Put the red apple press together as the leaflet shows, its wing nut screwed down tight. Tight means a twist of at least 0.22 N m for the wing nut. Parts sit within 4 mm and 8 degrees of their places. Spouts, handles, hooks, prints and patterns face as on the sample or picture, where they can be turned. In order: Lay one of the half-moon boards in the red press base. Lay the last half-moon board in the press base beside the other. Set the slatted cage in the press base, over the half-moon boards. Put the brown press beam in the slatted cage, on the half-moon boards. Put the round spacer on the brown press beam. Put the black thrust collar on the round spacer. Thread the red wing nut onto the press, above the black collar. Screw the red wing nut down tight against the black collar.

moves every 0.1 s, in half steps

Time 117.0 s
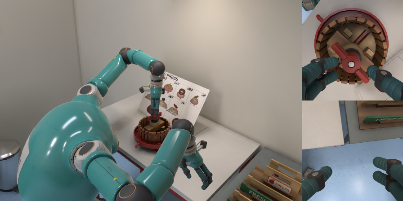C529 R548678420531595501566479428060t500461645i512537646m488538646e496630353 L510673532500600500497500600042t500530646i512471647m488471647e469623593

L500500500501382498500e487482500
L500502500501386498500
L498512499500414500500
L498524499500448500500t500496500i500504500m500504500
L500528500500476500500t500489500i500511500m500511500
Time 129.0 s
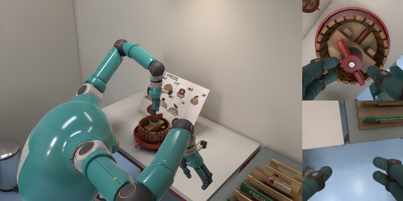C529 R548678420531595501566479428060t500461645i512537646m488538646e496629353 L510674531500600500498500400042t500530645i512471646m488471647e463610588

L502524501500448500500t500496500i500504500m500504500
L500528500500476500500t500488500i500511500m500512500
L500524500i500511500m500512500
L500516500m500508500
L500510500500500500500t500494498i500504499m500504499
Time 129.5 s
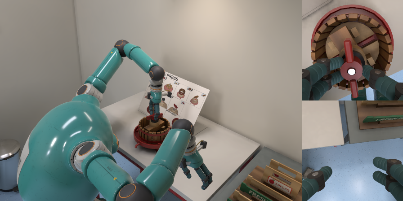C529 R548678420531595501566479428060t500461645i512537646m488538646e496629353 L510679531500600500522500403024t500521646i512479647m488481647e464611589

L500506500t500486494i500510496m500509496
L500504500500504500500t500478489i500517493m500515493
L500504500500522500500t500479490m500515494
L499502502500546500500t500478490i500519493m500516494
L499502502500578500500t500479491
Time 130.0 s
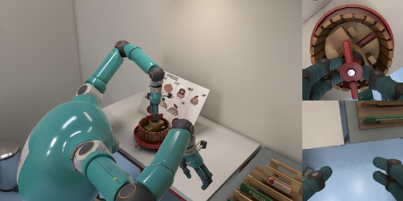C529 R548678420531595501566479428060t500461645i512537646m488538646e496630353 L510680530500600500506500400021t500519644i512480646m488482646e464612589

L499502502499604502500e506514506
L499502502499616502500
L500502500500618500500
L500502500500618500500e505518508
L500502500499616502500
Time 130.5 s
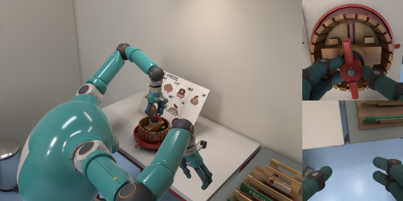C529 R548678420531595501566479428060t500461645i512537646m488538646e496630353 L510680531500600500417501444021t500519644i512480646m488482646e466616591

L500502500499616502500
L500502500499618502500e506516506
L500502500499618502500
L500502500499618502500
L501502498499618502500e507516505
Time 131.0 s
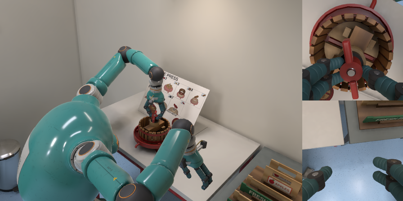C529 R548678420531595501566479428060t500461645i512537646m488538646e496630353 L510680531500600500412500547021t500519644i512480646m488482646e468622593

L501502498499618502500
L501502498499618502500
L501502498499618502500e507514505
L499502497500618500500
L499502497500616500500
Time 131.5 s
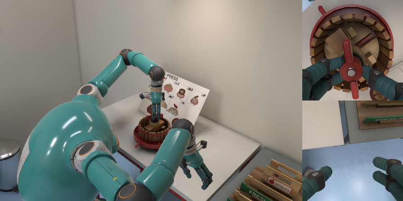C529 R548677420531595501566479428060t500461645i512537646m488538646e496630353 L511680531500600500500500600021t500519645i512480646m488482646e469626594

L499502497501604503500e508512501
L498502499501586503500
L498502499500570500500
L498502499500560500500
L498502499500550500500
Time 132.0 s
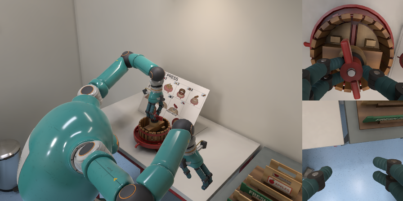C529 R548678420531595501566479428060t500461645i512537646m488538646e496630353 L511680531500600500570500572021t500519645i512480646m488483646e471629595

L498502499500542500500
L498502499502534501500m500514495
L497502501502526501500e500498500
L497502501500516500500
hold
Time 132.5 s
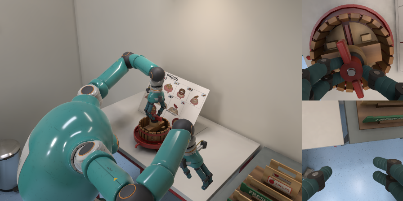C529 R548678420531595501566479428060t500461645i512537646m488538646e496630353 L511680531501600500586500550020t500519645i512480646m488483645e472630595

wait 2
Lt500489496i500510497m500507498
Lt500501500i500501500m500501500
Lt500501500i500499500m500499500
Lt500502500i500497500m500497500
Lt500503500i500496500m500496500
Lt500508500i500492500m500490500
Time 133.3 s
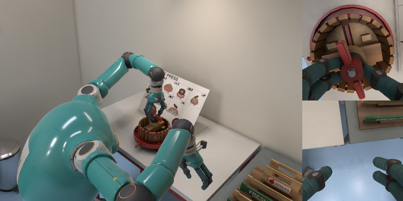C529 R548678420531595501566479428060t500461645i512537646m488538646e496630353 L511680531500600500587500549027t500523645i512477646m488480646e472630595

Lt500510500i500492500m500487500
Lt500507500
Lm500495500
hold
L500490500
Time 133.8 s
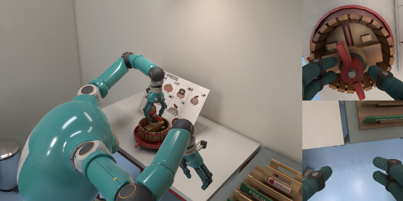C529 R548678420531595501566479428060t500461645i512537646m488538646e496630353 L511680531500600500587500549046t500532645i512469646m488468646e472630595

L500472500m500501501
L501454503t500510501i500491501m500492501
L499444508503500499500t500518500i500482500m500483500
L496446524504500495500t500521500i500479500m500480500
L494454547505500493500
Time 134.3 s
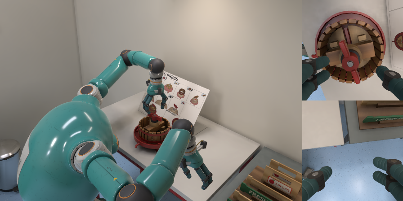C529 R548678420531595501566479428060t500461645i512537646m488538646e496630353 L510669534502600501587497549075t500547646i512455647m488455647e469626595

L489466571508500490500e442492530
L486482593509500486500e425500537
L484494603509500486500e412512543
L485502607509500486500
L485506607512500485500
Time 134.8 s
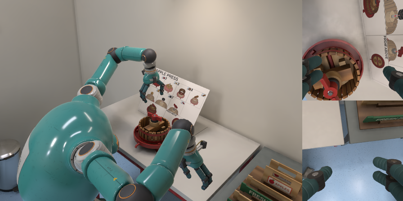C529 R548678420531595501566479428060t500461645i512537646m488538646e496630353 L507664558514599509586484549090t500554645i512447646m488448647e449628604

L485508605512500485500
L485508601511500487500
L486504593509500488500
L490500575505500491500
L494498551504500495500
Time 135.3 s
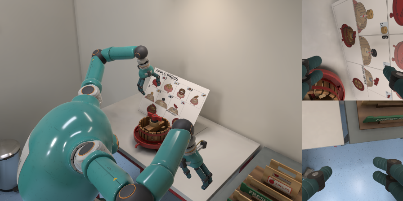C529 R548678420531595501566479428060t500461645i512537646m488538646e496630353 L504666584525595516583470547090t500554645i512447646m488448647e427632609

L497500526503498497500
L498500510
hold
hold
L504500478499500502500t500493500i500505500m500504500
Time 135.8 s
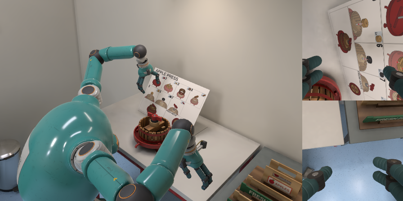C529 R548678420531595501566479428060t500461645i512537646m488538646e496630353 L503665588527595518582468547090t500554645i512447646m488448647e424633609

L507498456497500503500t500486500i500513500m500512500
L510494431495498507500
L512490413494498511500i500512500m500512500e575482491
L514488401491498514500i500512500m500512500e587474482
L516484397488496515500t500498500i500505500m500510500
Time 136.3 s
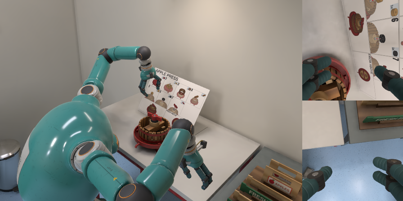C529 R548678420531595501566479428060t500461645i512537646m488538646e496630353 L506663568519597513584477549061t500541645i512463646m488462647e440629607

L516486395488496515500t500496500i500505500m500505500
L515488395488496515500t500495500i500504500m500503500
L514494397488498515500t500495500e584478456
L514504401489498513500t500495500i500502500
L513520417492498510500t500498500i500502500m500502500
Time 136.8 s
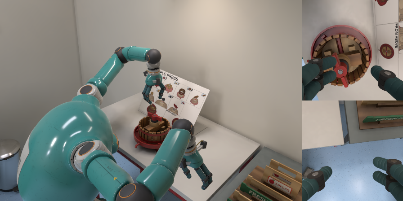C529 R548678420531595501566479428060t500461645i512537646m488538646e496629353 L509662540505600504584494554049t500535645i512469647m488468647e464624596

L509534439495498509500t500494499i500505499m500506499
L504542465495498507500t500498500i500502500m500502500
L501540485i500499500m500499500
L501526498497500501500
hold
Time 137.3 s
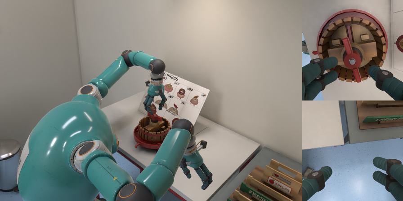C529 R548678420531595501566479428060t500461645i512537646m488538646e496629353 L510671531500600501584500555045t500532645i512470646m488470647e472626593

L500500500
hold
L500502500
L500514500
L500528500
L499536502498500499500e496508505
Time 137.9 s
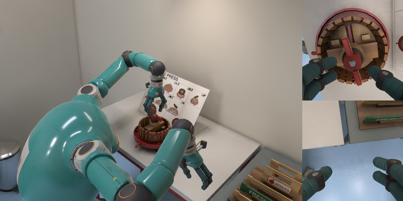C529 R548678420531595501566479428060t500461645i512537646m488538646e496629353 L510674531500600501584500555045t500532645i512469646m488470647e472628594

L501534503
L500528500
L501522498
L500512500
L500504500
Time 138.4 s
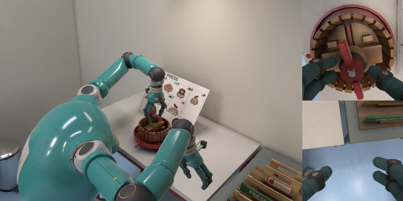C529 R548678420531595501566479428060t500461645i512537646m488538646e496630353 L511681531500600500584500555045t500532645i512469646m488470647e472630595

hold
Lt500496500i500504500m500504500
Lt500488500i500512500m500512500
Lt500488500m500512500
Lt500488500i500512500m500512500
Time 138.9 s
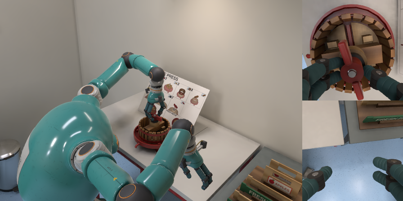C529 R548678420531595501566479428060t500461645i512537646m488538646e496630353 L511681531500600500584500555026t500522646i512479647m488480647e472630595

Lt500496499i500502499m500503499
Lt500489495i500508497m500507497
Lt500481491i500514494m500513494
Lt500478490i500517494m500516494
Lt500478490i500518494m500516494
Li500517494
hold
L500498500500504500500
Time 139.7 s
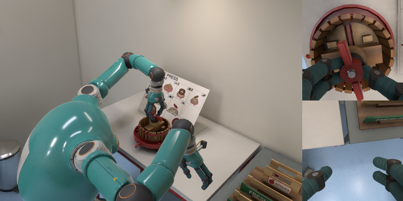C529 R548678420531595501566479428060t500461645i512537646m488538646e496630353 L511681531500600500584500555021t500519645i512481646m488482646e472630595

L500498500500512500500
L500498500500516500500
L500498500500518500500
L498498499500518500500
L498498499500514500500
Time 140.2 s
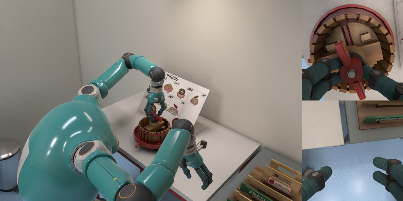C529 R548678420531595501566479428060t500461645i512537646m488538646e496630353 L511681531500600499590500543021t500519645i512481646m488482646e472631595

L500498500500508500500
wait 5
L498496499
hold
hold
L498496499500510500500
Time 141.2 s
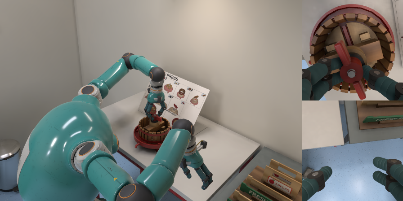C529 R548678420531595501566479428060t500461645i512537646m488538646e496630353 L511681531500600499591500541021t500519645i512481646m488482646e472631595

L498496499500516500500
L500496500500518500500
L500496500500516500500
L498496499501510498500
hold
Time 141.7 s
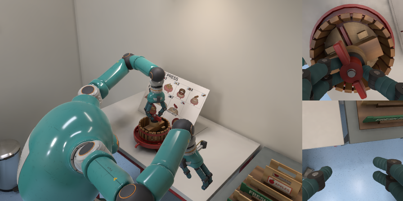C529 R548678420531595501566479428060t500461645i512537646m488538646e496630353 L511681531500600500595500530021t500519645i512481646m488483646e472632595

L497498501500504500500
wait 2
Lt500483493i500513495m500511496
Lt500494498i500505499m500504499
Lt500501500i500499500m500499500
Lt500502500i500498500m500498500
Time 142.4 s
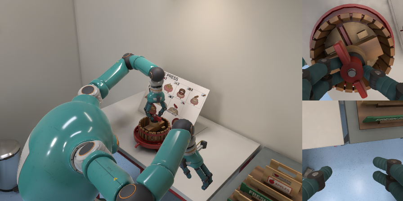C529 R548678420531595501566479428060t500461645i512537646m488538646e496630353 L511681531500600499596500530023t500521645i512480646m488482646e472632595

L499498502t500503500i500497500m500497500
Lt500503500i500496500m500496500
Lt500510500i500491500m500489500
Lt500508500m500488500
Lm500492500
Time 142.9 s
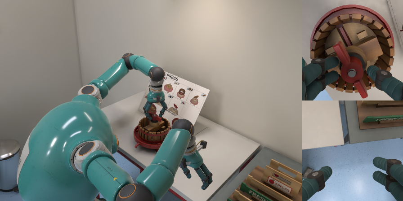C529 R548678420531595501566479428060t500461645i512537646m488538646e496630353 L511680531500600500596500529043t500531645i512471646m488470646e472632595

Li500497500m500497500
L500498500
L500482500
L500462500t500505500i500495500m500496500
L499448504501500498500t500513500i500487500m500488500e491474495
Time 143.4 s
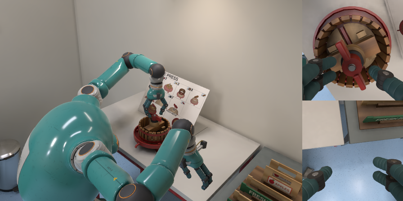C529 R548678420531595501566479428060t500461645i512537646m488538646e496630353 L511675531500600500596500529050t500534645i512467646m488467646e472630595

L497444514503500497500t500521500i500479500m500480500e484472498
L495448537505500493500t500518500i500482500m500482500e468480512
L491460561505500491500e451490525
L488474585509498488500
L486490599511498487500
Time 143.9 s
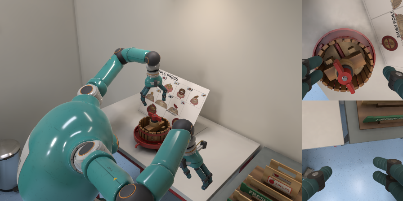C529 R548678420531595501566479428060t500461645i512537646m488538646e496630353 L509664547509599505595490529089t500554645i512448647m488448647e461626599

L484498605512500485500
L483504607510502484500
L485508607510500484500
L485508605511500487500
L486506597510500489500
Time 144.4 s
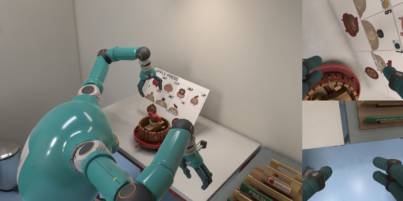C529 R548678420531595501566479428060t500461645i512537646m488538646e496630353 L505666576522596514593475527090t500554645i512447647m488447646e436631608

L488504585508500490500
L490500562505500493500
L495498538503500497500
L498498516
L501500504
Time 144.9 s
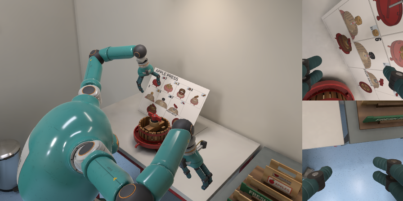C529 R548678420531595501566479428060t500461645i512537646m488538646e496630353 L503666588526595517592470526090t500554645i512447647m488447646e424633609

hold
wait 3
L501500498501500498500
L501502498
hold
hold
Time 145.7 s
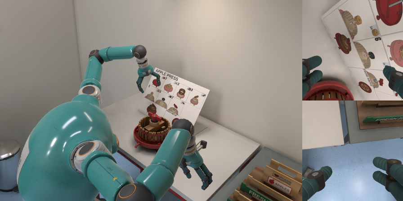C529 R548678420531595501566479428060t500461645i512537646m488538646e496630353 L503666588527595518591469526090t500554645i512447647m488447646e424633609

hold
hold
hold
hold
hold
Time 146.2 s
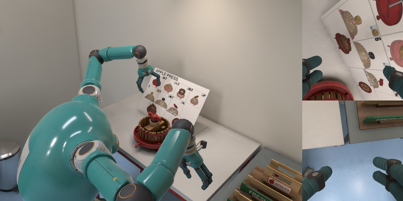C529 R548678420531595501566479428060t500461645i512537646m488538646e496630353 L503666588527595518591469526090t500554645i512447647m488447646e424633609

hold
hold
hold
hold
hold
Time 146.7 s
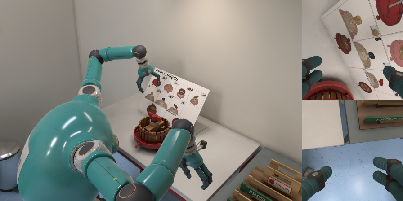C529 R548678420531595501566479428060t500461645i512537646m488538646e496630353 L503666588527595518591469526090t500554645i512447647m488447646e424633609

done
